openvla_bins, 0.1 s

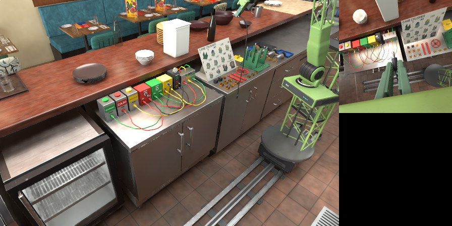R 427 -616 1459, -33 43 84, 76 -40 51, 12. Base. Camera 1913, -1 -79 -61

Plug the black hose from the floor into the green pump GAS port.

128 122 123 128 128 128 0 128 128 128
